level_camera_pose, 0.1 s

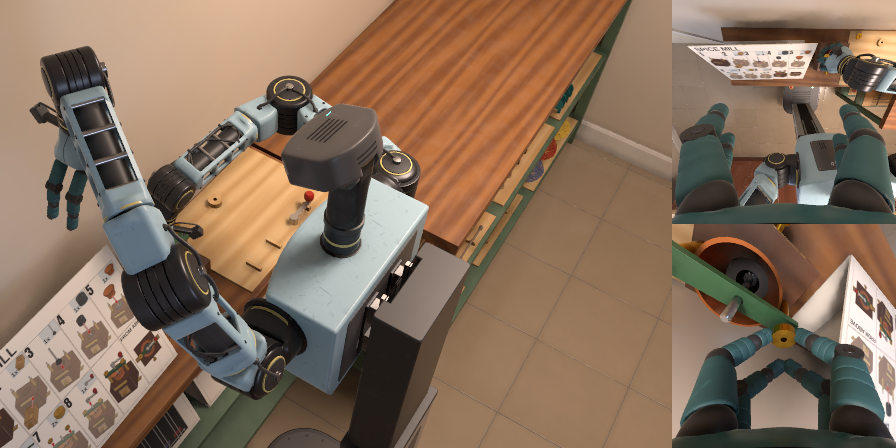R -259 1400 1078, -30 95 -4, 12 0 -99, 18, tips 19 -17 130, 19 17 130, -19 5 126, -19 -5 126. L -275 989 890, 0 100 0, 51 0 86, 112, tips 19 66 131, 19 -66 131, -19 -66 131, -19 66 131. Base. Camera 1572, 7 76 65, 100 -9 0
R435850519470595496512500401018t500500500i500500500m500500500r500500500 L431747473500600500551500586112t500500500i500500500m500500500r500500500 B500500500

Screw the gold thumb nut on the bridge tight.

R436850522472595513457500410003t500520491i500471484m500483490r500517490
